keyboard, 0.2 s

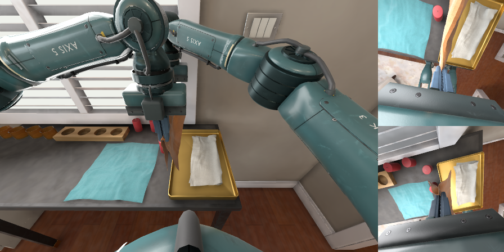R -59 207 416, 0 100 0, 100 0 0, 2. L -61 207 226, 0 100 1, 100 0 0, 2. Base. Head 0 38. Camera 435, 0 62 79, 100 0 0

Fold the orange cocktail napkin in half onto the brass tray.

R> f7 x2 L> f7 w1 x2
